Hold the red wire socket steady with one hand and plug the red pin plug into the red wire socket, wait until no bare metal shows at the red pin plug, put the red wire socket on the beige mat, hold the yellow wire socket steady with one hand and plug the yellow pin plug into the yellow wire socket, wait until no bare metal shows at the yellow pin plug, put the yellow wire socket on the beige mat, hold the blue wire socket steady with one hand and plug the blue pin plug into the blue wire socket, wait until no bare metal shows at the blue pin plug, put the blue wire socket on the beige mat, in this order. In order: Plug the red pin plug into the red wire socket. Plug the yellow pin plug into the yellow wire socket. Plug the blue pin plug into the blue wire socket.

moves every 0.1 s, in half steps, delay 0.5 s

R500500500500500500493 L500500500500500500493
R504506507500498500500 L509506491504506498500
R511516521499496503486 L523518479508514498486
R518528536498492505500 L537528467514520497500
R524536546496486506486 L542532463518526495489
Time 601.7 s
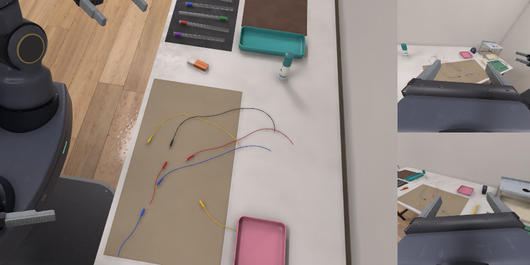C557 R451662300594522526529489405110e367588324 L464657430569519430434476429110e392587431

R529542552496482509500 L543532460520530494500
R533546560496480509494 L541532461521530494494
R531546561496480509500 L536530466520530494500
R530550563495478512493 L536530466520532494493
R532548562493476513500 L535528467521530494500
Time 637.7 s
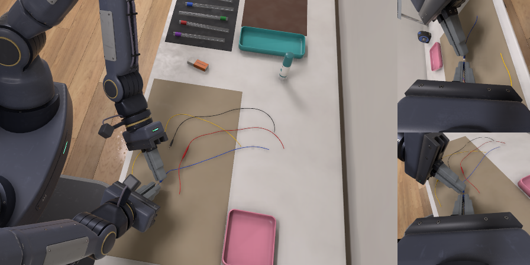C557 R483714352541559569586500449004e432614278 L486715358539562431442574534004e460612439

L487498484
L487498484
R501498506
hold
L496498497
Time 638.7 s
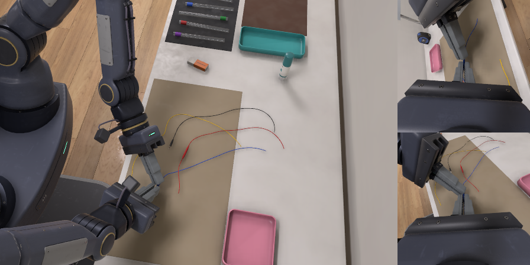C557 R483714352541559569586500449004e431613278 L485715356539562432442574534004e460611435

hold
L498498501500500500515
L498498501500500500510
hold
hold
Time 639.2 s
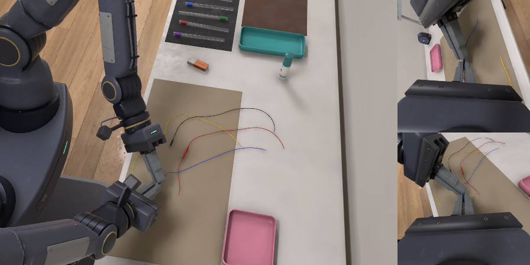C557 R483714353541559570586500449004e432614278 L485715357538562431443574534004e460612438

hold
hold
L497494508503500501500
L494484519505500506500
R499504503 L494480523507500514500
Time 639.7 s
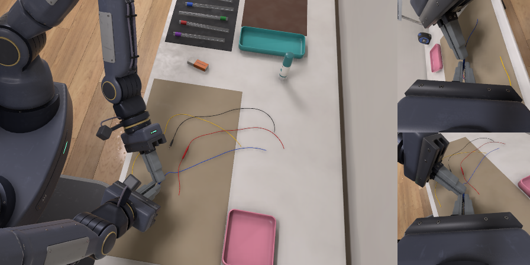C557 R483714353541559570586500449004e432614278 L485715357538561431442574534005e460612438

R500516504 L501482524512500523500
R501524506 L507486519516500528500
R504526507 L513488516519500528500
R504524507 L514492513519500528500
R500518504 L516494514517500529500
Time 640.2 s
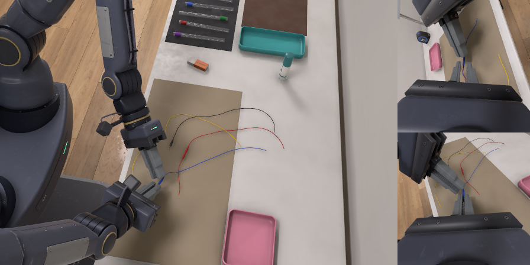C557 R483714353542558570586500449004e432614278 L485713359536565433440571536014e457610440

R499510503500500500514 L518494513517500529500e515516503
R498502501500502500510 L520494512516500528500
R498500501 L514496511513500520500
L505498504505502511500
hold
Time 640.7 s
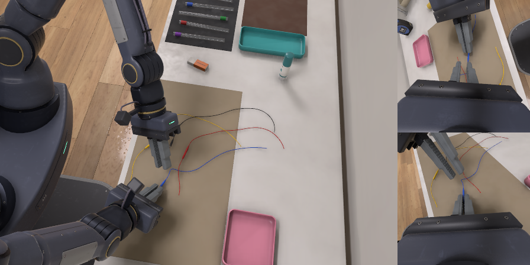C557 R484720354541558570586500449004e438619279 L488710364518581444425547545014e451607446

hold
hold
hold
hold
R495476494496500502500 L501488511
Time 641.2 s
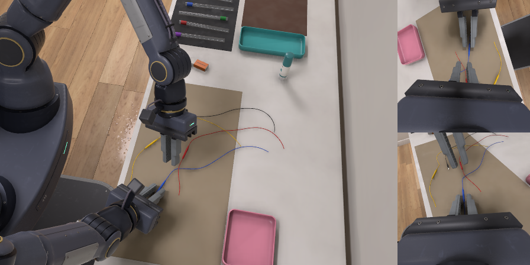C557 R484721354542558569586500448014e439620279 L492709366502588453418528550014e455610446

R490454489495498503540 L504476521502500499540
R488448486488498506540 L503470528505502504540
R490452480481500512540e447430541 L506470529506504508540
R492452480478500514540e445418577 L507468530508506512540
R490450476474500515540e439420596 L506464533512506514540
R486452473472500516540e437436588 L505464536513508516540
R484450468471500517540 L506464533513508516540
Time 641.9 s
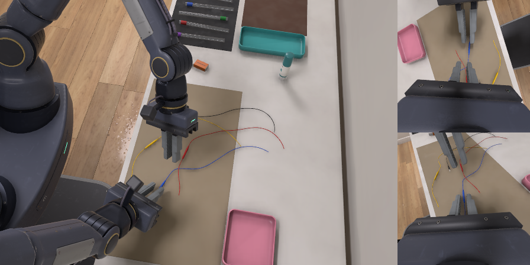C557 R484716353541560568586500449014e434615279 L492707368502588453418528550014e453609447

R484450463470502520540 L507466530512508514540
R484452461472502519540 L505470527510506511533
R484458465476500515540 L504474525507504510500
R486470473483500511532 L502482517505504506500
R490478480489500505500 L501488511
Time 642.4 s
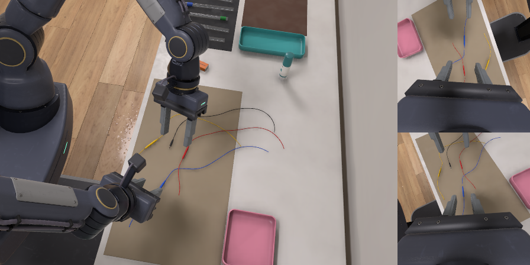C557 R481703347532578554586500449041e417596297 L494698377489592462418514556063e451608449

R495488489495500503500 L500492504
L499496503501500502500
L498498501
hold
hold
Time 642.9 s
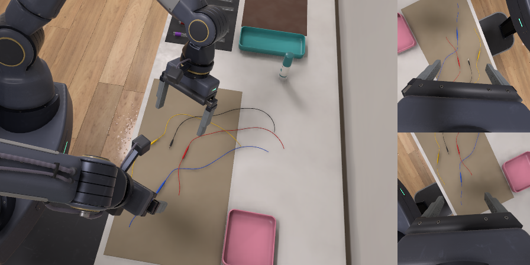C557 R478692339522591535586500449100e405589306 L496691384478593469420501561110e451608448

hold
hold
L497500499
hold
L497498499
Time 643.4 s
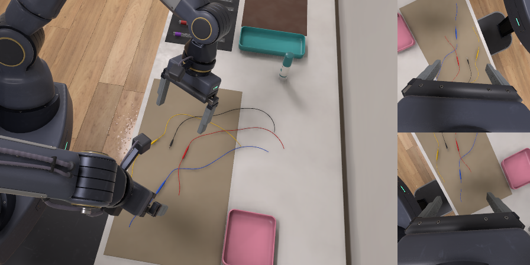C557 R477690337520593532586500449110e403589307 L496690385477593471421500561110e451608447

hold
hold
hold
hold
hold
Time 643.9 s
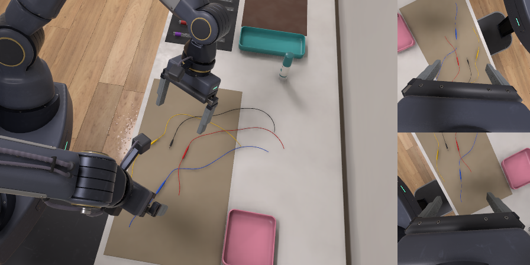C557 R477690337519593532586500449110e403589307 L496690385477593471421500561110e451608447

hold
hold
hold
hold
hold
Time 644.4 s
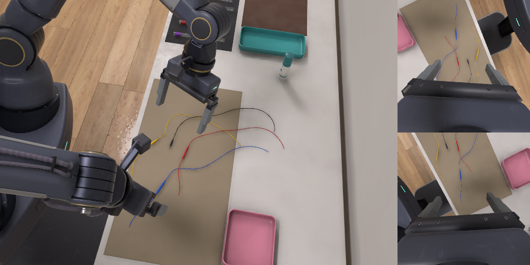C557 R477690337519593532586500449110e403589307 L496690385477593471421500561110e451608447

hold
hold
hold
hold
hold
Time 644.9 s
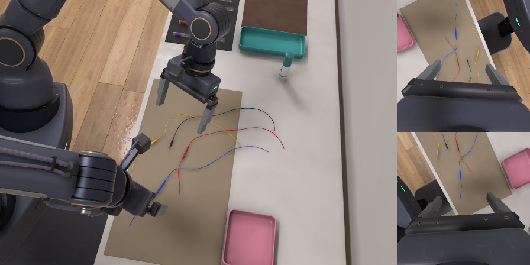C557 R477690337519593532586500449110e403589307 L496690385477593471421500561110e451608447

hold
hold
hold
hold
hold
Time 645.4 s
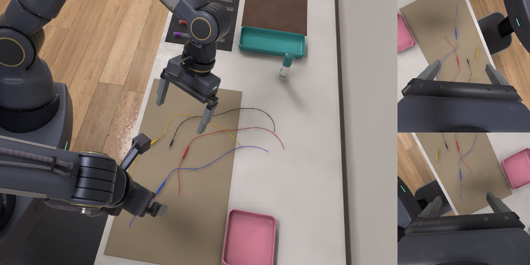C557 R477690337519593532586500449110e403589307 L496690385477593471421500561110e451608447

done
